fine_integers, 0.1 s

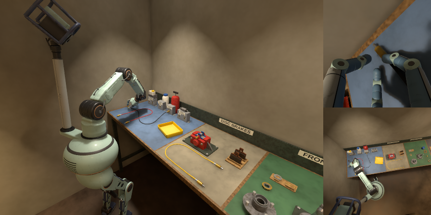R 570 199 881, 5 76 -65, -5 -65 -76, 25, tips 0 -21 146, 18 8 146, -18 10 146. Base. Camera -609 -787 1534, 82 41 -41, 45 -89 0
56983,19866,88052,-22817,829,-257,2523,0,-2116,14649,1797,849,14573,-1800,1042,14634,0,0,0

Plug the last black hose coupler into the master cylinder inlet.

57460,20624,86852,-22825,724,-212,2621,0,-2137,14656,1797,1049,14673,-1886,1069,14662,-4,-1,0
